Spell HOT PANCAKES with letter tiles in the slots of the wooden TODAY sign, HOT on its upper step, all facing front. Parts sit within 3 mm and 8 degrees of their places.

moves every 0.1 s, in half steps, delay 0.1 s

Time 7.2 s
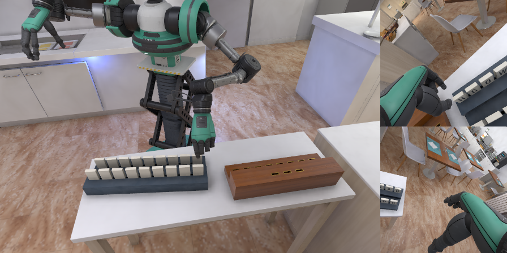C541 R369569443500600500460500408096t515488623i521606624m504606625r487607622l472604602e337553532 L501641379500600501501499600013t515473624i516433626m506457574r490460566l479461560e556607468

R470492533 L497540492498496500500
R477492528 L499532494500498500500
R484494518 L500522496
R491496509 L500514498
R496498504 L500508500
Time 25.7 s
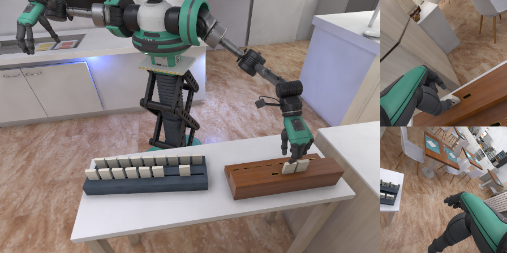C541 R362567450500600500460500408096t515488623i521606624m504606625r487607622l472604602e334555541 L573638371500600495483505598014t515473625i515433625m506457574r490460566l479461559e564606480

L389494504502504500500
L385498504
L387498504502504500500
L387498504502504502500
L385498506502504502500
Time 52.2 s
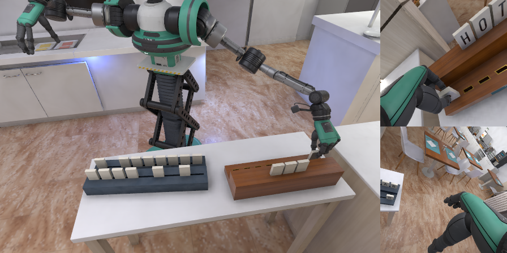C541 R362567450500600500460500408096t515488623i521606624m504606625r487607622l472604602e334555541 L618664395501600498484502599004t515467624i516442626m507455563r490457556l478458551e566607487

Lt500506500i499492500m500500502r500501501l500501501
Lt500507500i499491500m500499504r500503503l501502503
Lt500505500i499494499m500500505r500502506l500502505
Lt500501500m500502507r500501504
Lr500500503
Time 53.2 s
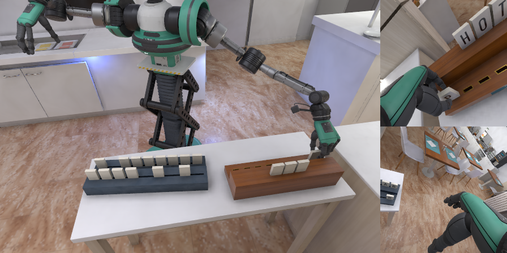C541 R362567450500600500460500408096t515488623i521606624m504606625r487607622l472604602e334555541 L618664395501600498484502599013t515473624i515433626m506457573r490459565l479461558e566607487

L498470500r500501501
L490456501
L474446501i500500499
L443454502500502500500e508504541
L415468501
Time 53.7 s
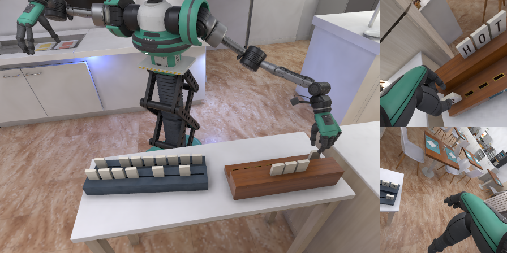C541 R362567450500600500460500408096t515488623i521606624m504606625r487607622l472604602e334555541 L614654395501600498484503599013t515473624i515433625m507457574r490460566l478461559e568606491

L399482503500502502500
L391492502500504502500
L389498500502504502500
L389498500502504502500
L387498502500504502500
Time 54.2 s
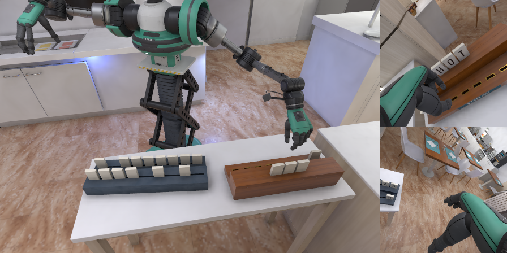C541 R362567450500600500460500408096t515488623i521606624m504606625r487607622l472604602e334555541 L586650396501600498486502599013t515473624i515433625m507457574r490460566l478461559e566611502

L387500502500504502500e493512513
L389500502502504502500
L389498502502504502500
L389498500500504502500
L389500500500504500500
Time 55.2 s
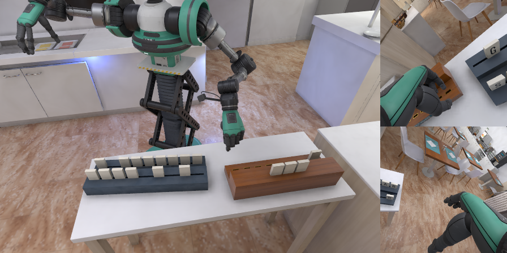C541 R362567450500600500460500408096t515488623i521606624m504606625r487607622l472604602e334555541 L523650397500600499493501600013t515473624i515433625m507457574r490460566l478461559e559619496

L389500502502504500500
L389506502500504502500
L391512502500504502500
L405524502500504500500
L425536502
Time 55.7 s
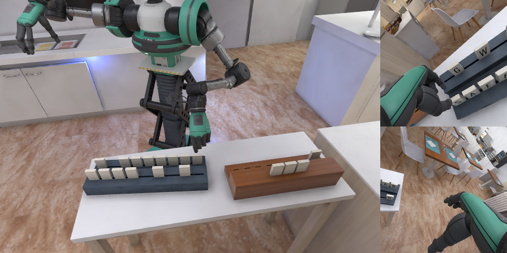C541 R362567450500600500460500408096t515488623i521606624m504606625r487607622l472604602e334555541 L496652397500600500496500600013t515473624i515433625m507457574r490460566l478461559e551624486

L455538503500502502500
L482532502
L496518502
hold
hold
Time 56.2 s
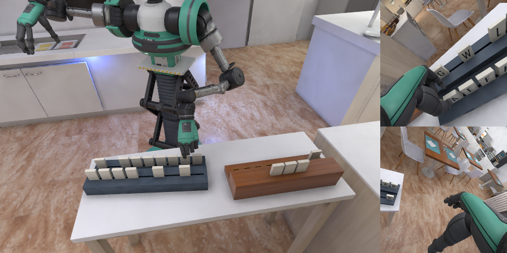C541 R362567450500600500460500408096t515488623i521606624m504606625r487607622l472604602e334555541 L488660397500600500497500600013t515473624i515433625m507457574r490460566l478461559e544628484

hold
L501502494
L501506490t500497500i500502500
L501520494t500495500i500504500
L500532498
L500530500t500496500i501504500
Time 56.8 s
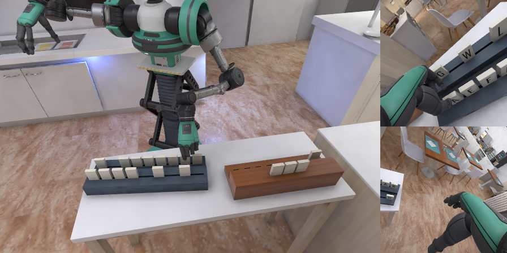C541 R362567450500600500460500408096t515488623i521606624m504606625r487607622l472604602e334555541 L488662396500600500497500600010t515471624i515435625m507457574r490460566l478461559e544628484

L500520502t500496500i501504500
L500510502t500496500
Lt500501500i500504500
Li500504500
L500496498
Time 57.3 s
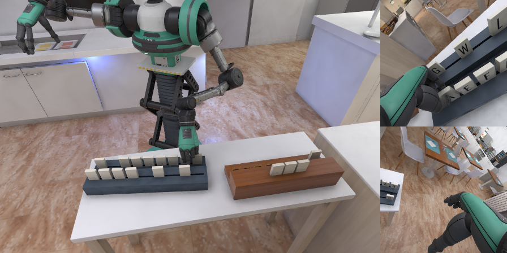C541 R362567450500600500460500408096t515488623i521606624m504606625r487607622l472604602e334555541 L488667396500600500497500600003t515467625i516440625m507457574r490460566l478461559e543629485

L500484498i500504500
L500466500i501504500
L500442500i501505500e508486481
L502420500t500495499i500502499
L512406499500498498500t501490498i501505498m500500498r500500498l501500499
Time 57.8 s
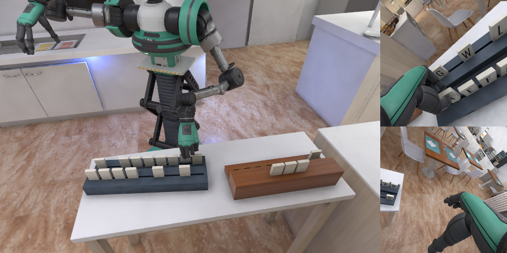C541 R362567450500600500460500408096t515488623i521606624m504606625r487607622l472604602e334555541 L488660396500600500497500600004t515470625i516445626m507457574r490460566l478461559e544627483

L526408499t501486496i501509496m500500497r500500497l501500497
L553428498500496500500i502511496m500500497
L579456498i502512496m500500497r500500497
L599486499500496500500m500500497r500500497l501500498
L609504498m500500497l501499498
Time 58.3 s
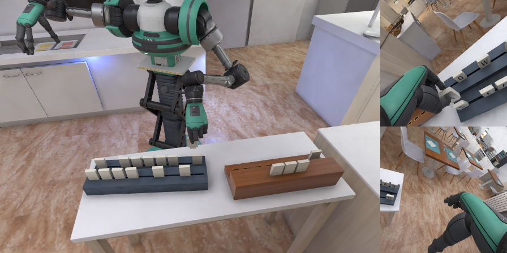C541 R362567450500600500460501408096t515488623i521606624m504606625r487607622l472604602e334555541 L501639396500600499495501600001t515467624i516445626m507457570r490460562l479461556e553621484

L611514496500496500500m500500497r500500497l500499498
L611516496
L611518498498496498500m500500497r500499497l500500498
L611518498498496498500
L611518498498496498500
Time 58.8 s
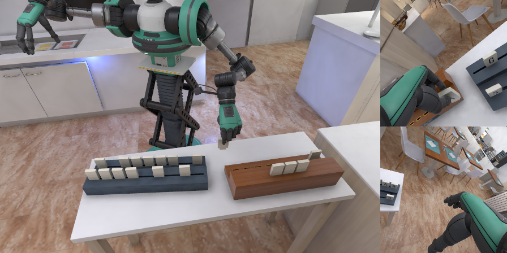C541 R362567450500600500460500408096t515488623i521606624m504606625r487607622l472604602e334555541 L528643395500600499492501600001t515467624i517445626m507457566r490460559l479460553e559619495

L609518498500496500500t502488497m500499498r499499498l500499499
L609518498500496500500
L609516498498496498500
L609516498498496498500m500499499r500498499l500499499
L609518498500496498500
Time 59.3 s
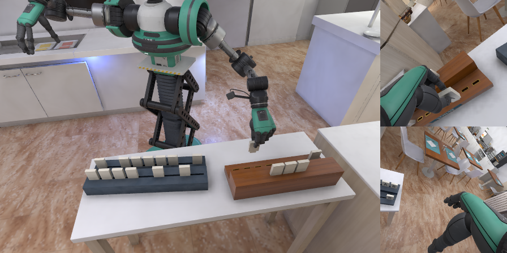C541 R362567450500600500460500408096t515488623i521606624m504606625r487607622l472604602e334555541 L558647394500600498488502599002t515467624i517445626m507455564r490459556l478459552e561618502

L611516498500496500500
L611516498498496500500
L609516498498496498500
L607516499498496498500
L597518498
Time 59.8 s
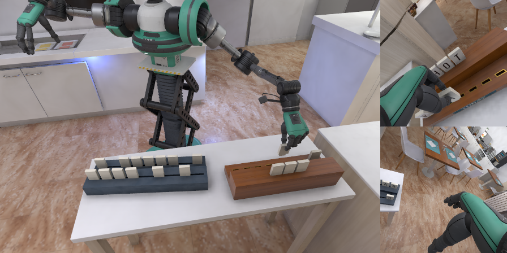C541 R362567450500600500460500408096t515488623i521606624m504606625r487607622l472604602e334555541 L588652394500600497485503599002t515467624i517445626m507455563r490457556l478458551e564615500

L583518499500498498500
L555520498500498498500
L526520499
L510514501
hold
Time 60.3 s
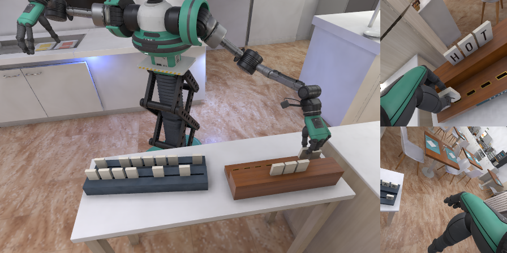C541 R362567450500600500460500408096t515488623i521606624m504606625r487607622l472604602e334555541 L607658393500600497484503599002t515467624i517445626m507455563r490457556l478458551e565611493

hold
hold
L500502502496498502500
L500504504487494505500
L500506504487494505500
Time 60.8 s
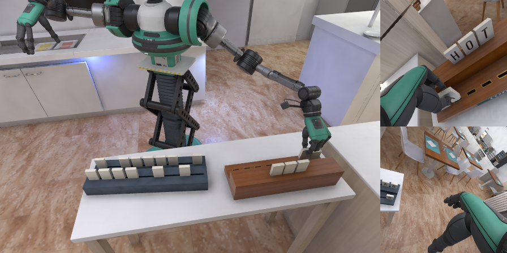C541 R362567450500600500460500408096t515488623i521606624m504606625r487607622l472604602e334555541 L607658393500600496483504598002t515467624i517445626m507455563r490457556l478458551e565612494

L500506502
L500506500498500500500
L500508500
L500510500
L500510500
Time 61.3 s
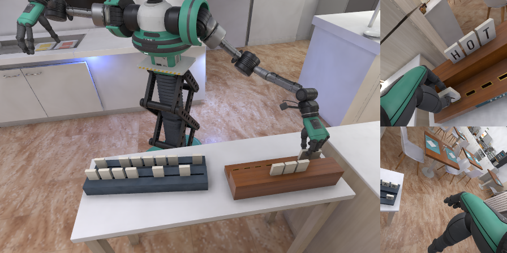C541 R362567450500600500460500408096t515488623i521606624m504606625r487607622l472604602e334555541 L607660394498599490480510598002t515467624i517445626m507455563r490457556l478458551e563614496

L500508500
L500508500
L500508502
L500510502
L500508500
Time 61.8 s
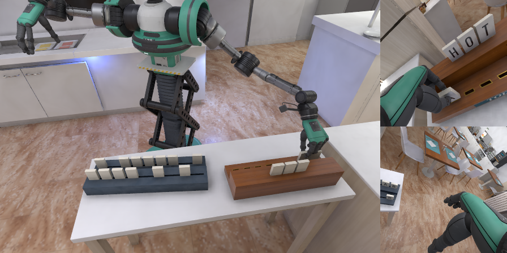C541 R362567450500600500460500408096t515488623i521606624m504606625r487607622l472604602e334555541 L607663394498599490480510598002t515467624i517445626m507455563r490457556l478458551e563615495

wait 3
Lt502494499i501506498
Lt501500500i500501500
Lt500501500i500499500
Lt500501500i500498500
Lt500502500i500498500
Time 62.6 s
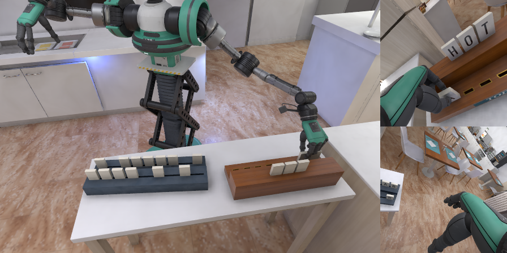C541 R362567450500600500460500408096t515488623i521606624m504606625r487607622l472604602e334555541 L607664394499599490480510598004t515468625i517444626m507455563r490457556l478458551e563615495

L500502500t500503500i500497500
Lt500508500i499490500m500502503r500501504l500501503
Lt500505500m500501504
Lt500502500m500501507r500502507l501502506
Lm500500504r500500504l500501503
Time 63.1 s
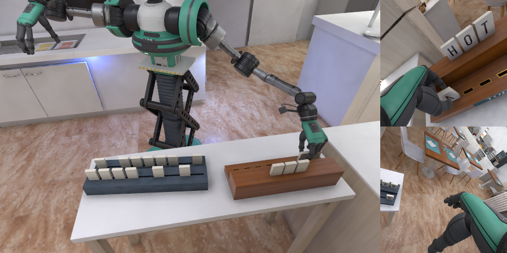C541 R362567450500600500460500408096t515488623i521606624m504606625r487607622l472604602e334555541 L607664394498599490480510598015t515475625i516434626m507456566r490458559l478459554e562615495

Lr500499503l500500503
Lm500500502r500500502l500500502
L500498500i499501499
Lm499500502
L500498500t500499500m499500502r500501501l501500501
L500498500m500500502r500501501
L500488500m500500502r500501501
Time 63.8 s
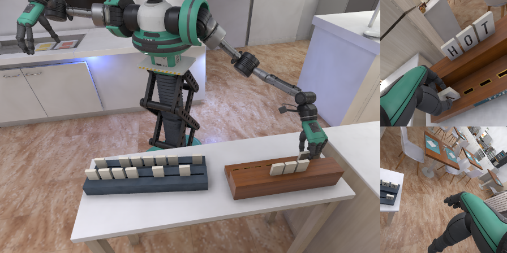C541 R362567450500600500460500408096t515488623i521606624m504606625r487607622l472604602e334555541 L607664394498599490480510598013t515473625i515433625m506457572r490459565l479460559e562615495

L500476500m500500502r500500501l500501501
L494456499r500500501
L486434498
L464426496e512486517
L434434493500502500500
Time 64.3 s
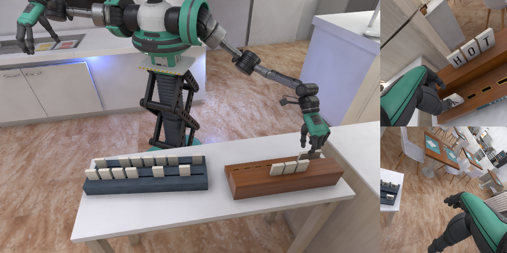C541 R362567450500600500460500408096t515488623i521606624m504606625r487607622l472604602e334555541 L604653393499599490480510598013t515473625i515433625m506457574r490460566l478461560e564614497

L411452490502504500500
L395472489
L389486486502502502500
L387494486502504502500
L387500488502504500500
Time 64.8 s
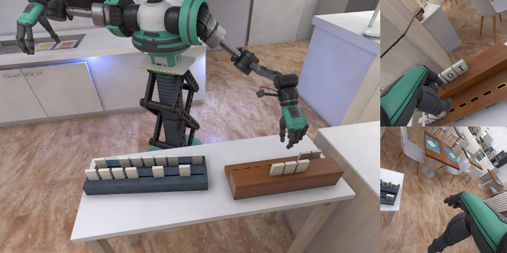C541 R362567450500600500460500408096t515488623i521606624m504606625r487607622l472604602e334555541 L578643390499600491482509598013t515473625i515433625m506457574r490460566l478461560e563615500

L387500488502504500500
L387498488502504500500e496504481
L387498488502504500500
L387498488502504502500
L387498488502504502500
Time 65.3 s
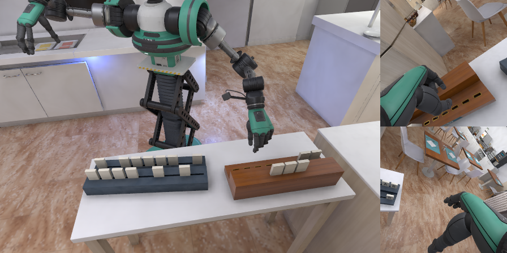C541 R362567450500600500460500408096t515488623i521606624m504606625r487607622l472604602e334555541 L548644387499600493486507599013t515473625i515433625m506457574r490460566l479461560e561617497

L387498488502504500500
L387498486502504500500
L387498488502504500500
L385498488
L385500488502504500500
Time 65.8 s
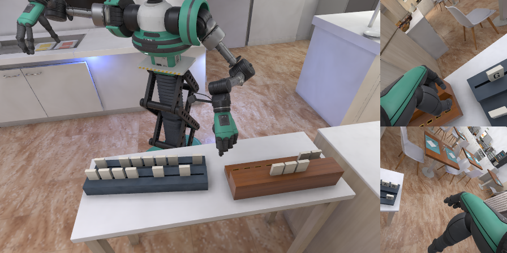C541 R362567450500600500460500408096t515488623i521606624m504606625r487607622l472604602e334555541 L517644384499600495489505599013t515473625i515433625m506457574r490460566l479461560e556619485

L387500488
L387498488502504500500
L386498490
L386498490500504500500
L386498490502504500500
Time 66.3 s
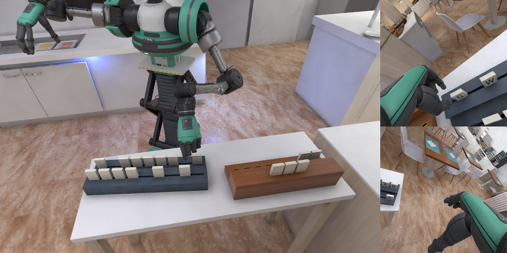C541 R362567450500600500460500408096t515488623i521606624m504606625r487607622l472604602e334555541 L487644381499600497491503600013t515473625i515433625m506457574r490460566l479461560e540623470

L387498488502504500500
L385498488500504500500
L386500490500504500500e419490465
L386498490502504500500
L389500488
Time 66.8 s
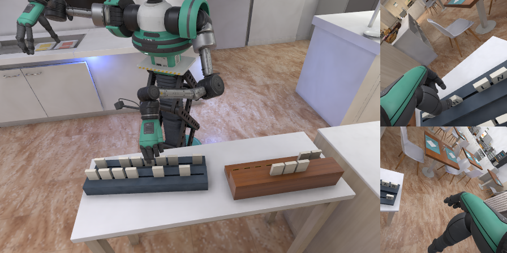C541 R362567450500600500460500408096t515488623i521606624m504606625r487607622l472604602e334555541 L456644377500600499495501600013t515473625i515433625m506457574r490460566l479461560e517623458

L388506490500504500500
L396516491
L410528492500502502500e441470484
L436536493e463476486
L470536495e480490496
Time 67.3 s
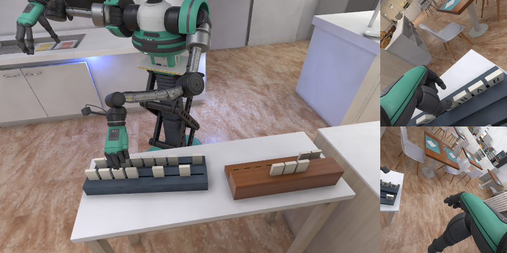C541 R362567450500600500460500408096t515488623i521606624m504606625r487607622l472604602e334555541 L428648374500600500497500600013t515473625i515433625m506457574r490460566l479461560e495616452

L490528499
L500510500
hold
hold
hold
L502522502500500498500t500494499i500504500
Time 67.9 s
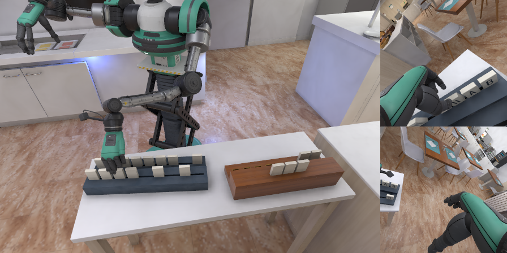C541 R362567450500600500460500408096t515488623i521606624m504606625r487607622l472604602e334555541 L426653374499600500497500600013t515473625i515433625m506457574r490460566l479461560e492615452

L502542504
L500540504t500494500
L500526502t500502500i501504500
L500512500t500503500i501504500
Li500504500
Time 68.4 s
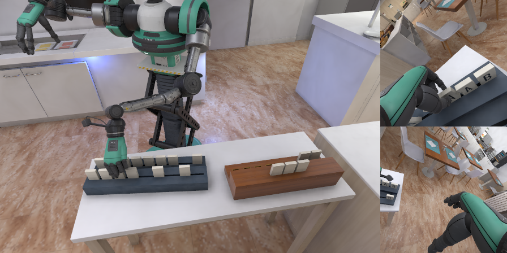C541 R362567450500600500460500408096t515488623i521606624m504606625r487607622l472604602e334555541 L426660375500600500497500600006t515468625i515437625m506457574r490460566l479461560e492617454

Li500504500
L500496500i500504500
L500484500i500504500
L500466500i500504500
L500440500i500504500
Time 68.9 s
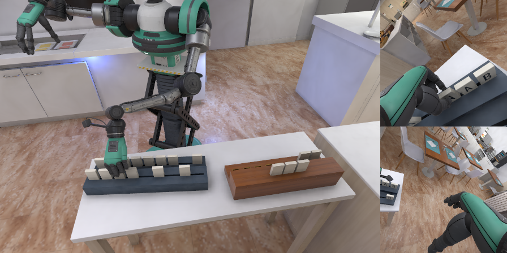C541 R362567450500600500460500408096t515488623i521606624m504606625r487607622l472604602e334555541 L426659375500600500497500600006t515471624i516443625m506457574r490460566l479461560e492617454

L502418500i501505500
L514406502500498500500t500496500i500503499
L530404503t500491498i501507497m500500498r500500498l500500498
L556422506500498500500t500496500i500501500m500500501r499500500l501500500
L582448507500498500500t500496501m500500501r500500501e563506493
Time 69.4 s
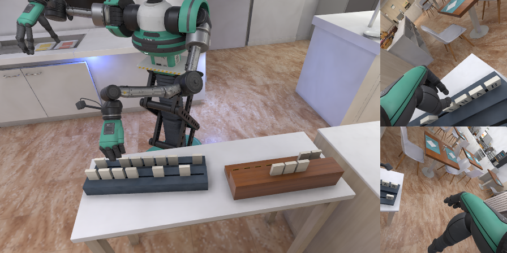C541 R362567450500600500460500408096t515488623i521606624m504606625r487607622l472604602e334555541 L430636375500600499496501600000t515465623i517451624m506456573r490460565l478461559e496613450

L602476509500498500500t500498501m500500501r500500501l500500501e582514503
L610494510500498500500t500496500
L614502510500498500500t500494500
L614504510502496498500
L611504512t500495500
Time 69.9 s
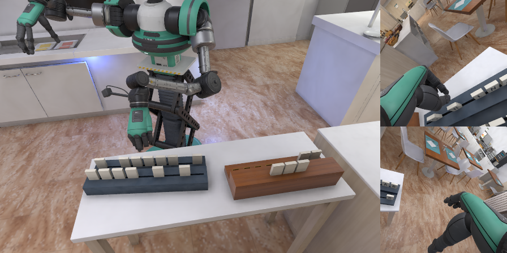C541 R362567450500600500460500408096t515488623i521606624m504606625r487607622l472604602e334555541 L458631378500600498494502600000t515461625i517449626m506457574r490460566l478461560e519618454

L611506512500498500500t501495498i501505498
L612504510500498500500i501506498m500500497r500500498l501499498
L612504510500496500500r500500497l501500497
L612504510m500500497r500500497l501500497
L612504510500498500500t500495499m500500497r500500497l500500498
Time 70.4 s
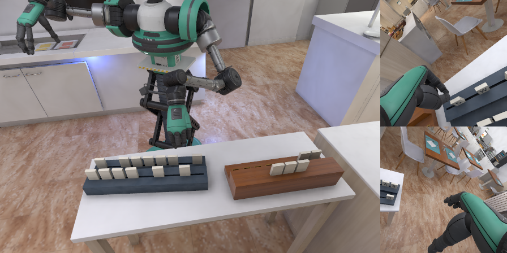C541 R362567450500600500460500408096t515488623i521606624m504606625r487607622l472604602e334555541 L485632381500600498491502600000t515460624i517449625m506456572r490460564l479461558e538618463

L614502510500498500500m500500497r500499498l500499498
L613504512500496498500r500499498
L611504512t501496498
L612504510500498500500
L612502510500496500500i501504498
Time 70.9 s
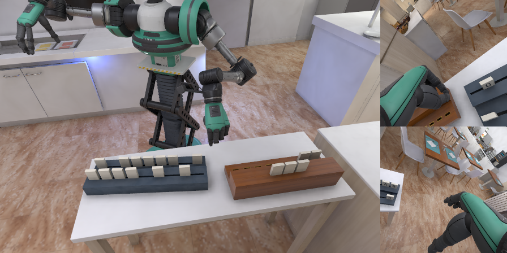C541 R362567450500600500460500408096t515488623i521606624m504606625r487607622l472604602e334555541 L515633384500600497489503599000t515460625i517449625m506456569r490459561l479460555e556615477

L613502512t500496499i501504499
L613504512498496498500
L611504512t500496499
L611504512
L612504510500498500500
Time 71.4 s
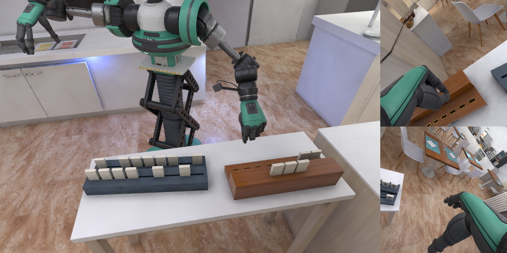C541 R362567450500600500460500408096t515488623i521606624m504606625r487607622l472604602e334555541 L545634387500600496487504599000t515460624i517449625m506456568r490459561l479460555e561615491

L612508510500496500500
L609512512500496498500
L607522512
L603532511498498498500
L595546510498496500500
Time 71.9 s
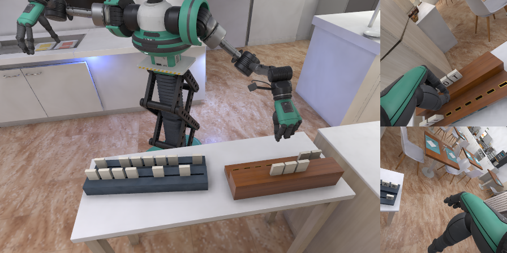C541 R362567450500600500460500408096t515488623i521606624m504606625r487607622l472604602e334555541 L575637390500600496485504599000t515461624i517449625m506456568r490459561l479460555e563614496

L582560509i500503499
L558572506t500497499
L536574504t500497498
L516558502
L504538500i501502499
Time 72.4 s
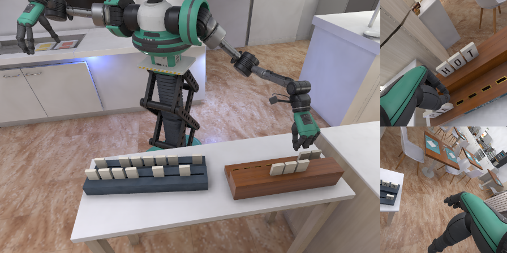C541 R362567450500600500460500408096t515488623i521606624m504606625r487607622l472604602e334555541 L595655392499600495483504599000t515461624i517450625m506456568r490459561l479460555e562616496

L500518502
hold
hold
L498500500
L498498500i500499500
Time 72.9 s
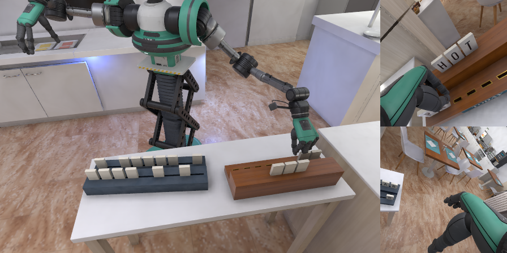C541 R362567450500600500460500408096t515488623i521606624m504606625r487607622l472604602e334555541 L595658392500600495483505598000t514463624i518452625m506456568r490459561l479460555e561617496

L494486499t500500499i499495501m500500501r500500501l500500501
L482474498t500508500i498483503m500500504r500500502l500501502
L454474495t500513500i498480501m500500505r500502503l500502503
L424480492i497479501m500500505r500501503l501501503
L403488489502502500500t500506500l500500502e493512511
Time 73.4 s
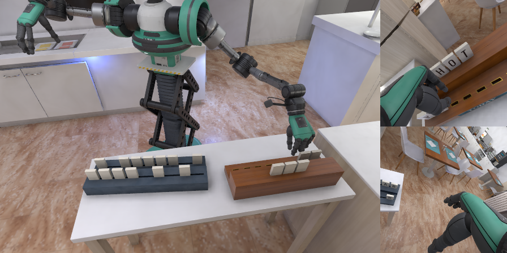C541 R362567450500600500460500408096t515488623i521606624m504606625r487607622l472604602e334555541 L588654391500600495483505598009t514471624i516438627m506457573r490460563l478461558e561617497

L391494488i499497499m500500501r500500502
L386498490500504500500r500499501l500500501
L387496488500504500500
L389498488t500499501
L387496488502502502500
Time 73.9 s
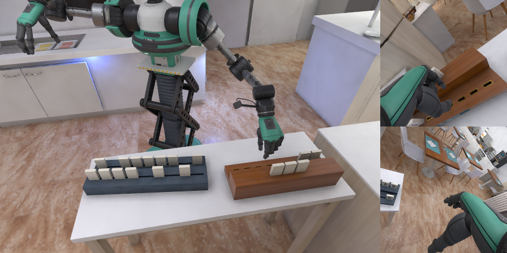C541 R362567450500600500460500408096t515488623i521606624m504606625r487607622l472604602e334555541 L559653388501600496486504599016t514475624i515432626m506457575r490460566l479461559e557621498

L387496488502504502500
L387496488
L388498490500504500500
L388498490500504500500
L386496490502504500500
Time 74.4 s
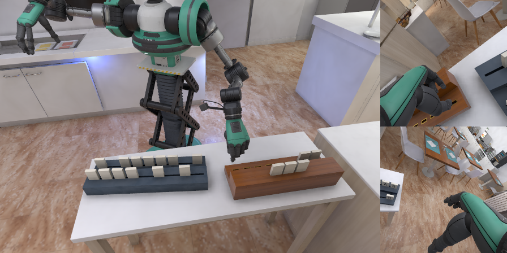C541 R362567450500600500460500408096t515488623i521606624m504606625r487607622l472604602e334555541 L528652385501600497488503599015t515474625i515432626m506457574r490460566l479461560e551625491

L387496488
L387496488500504500500
L386498490
L388496490500502502500t500499500
L388496490502504502500e440504455
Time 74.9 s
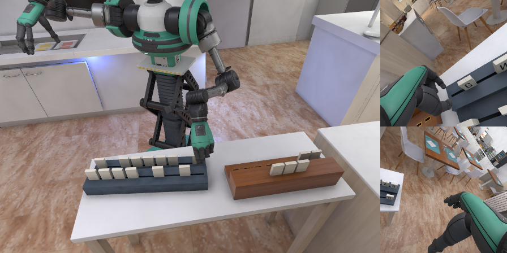C541 R362567450500600500460500408096t515488623i521606624m504606625r487607622l472604602e334555541 L498652382501600498490502600015t515474625i515432626m506457574r490460566l479461560e539629479

L386496490
L386498490500504500500
L386498490
L388496490500502500500
L388496490502504500500
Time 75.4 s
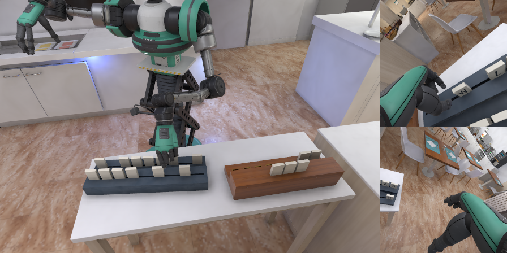C541 R362567450500600500460500408096t515488623i521606624m504606625r487607622l472604602e334555541 L468651379501600499493501600014t515473625i515432626m506457574r490460566l479461560e520629468

L388496490
L388496490500502500500e423474470
L388496492500504500500e438462461
L398498491e455452455
L414502491e462450458
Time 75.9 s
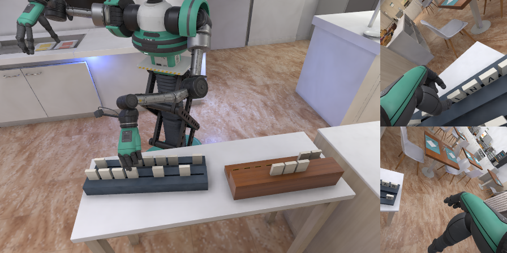C541 R362567450500600500460500408096t515488623i521606624m504606625r487607622l472604602e334555541 L435651376501600501496499600014t515473625i515432626m506457574r490460566l479461560e496620455

L442508494e470466477
L468514497
L488510501
L498502500
L500500500
